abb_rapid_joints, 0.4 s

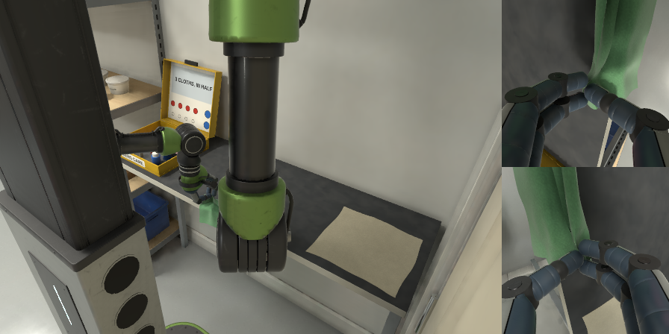R joints -38 -19 103 4 -88 38, 341 -69 53, 56 0 -83, 83 0 56, 0, tips 0 -10 143, 12 2 144, -12 0 145. L joints -27 -24 105 3 -87 26, 341 123 49, 56 0 -83, -83 0 -56, 0, tips 0 8 143, 12 -6 144, -12 -4 145. Torso joints 779. Base. Camera -290 -486 718, 68 49 -54, 59 -81 2
T_ROB_R: MoveAbsJ [-38.0,-19.3,102.7,3.7,-88.2,37.8], vmax, fine, tool0;
T_ROB_R: g_MoveTo 0.0;
T_ROB_R: Set_thumb [0.0,-10.4,143.0];
T_ROB_R: Set_index [11.5,2.3,143.9];
T_ROB_R: Set_middle [-11.5,-0.4,145.3];
T_ROB_L: MoveAbsJ [-26.6,-23.5,105.1,2.9,-87.0,26.2], vmax, fine, tool0;
T_ROB_L: g_MoveTo 0.0;
T_ROB_L: Set_thumb [0.0,7.7,142.6];
T_ROB_L: Set_index [11.5,-6.0,144.3];
T_ROB_L: Set_middle [-11.5,-3.9,144.8];
Set_torso [778.6];
Set_base [0.0,0.0,0.0];

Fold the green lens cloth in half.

T_ROB_R: MoveAbsJ [-33.7,-15.1,97.8,4.8,-90.0,33.4], vmax, fine, tool0;
T_ROB_R: Set_thumb [0.0,-0.8,138.7];
T_ROB_R: Set_index [11.5,-3.6,141.0];
T_ROB_R: Set_middle [-11.5,-9.4,140.9];
T_ROB_L: MoveAbsJ [-23.1,-18.6,100.2,3.4,-89.8,22.7], vmax, fine, tool0;
T_ROB_L: Set_thumb [0.0,-0.5,138.8];
T_ROB_L: Set_index [11.5,0.5,141.2];
T_ROB_L: Set_middle [-11.5,5.1,140.6];
Set_base [0.0,0.1,0.0];
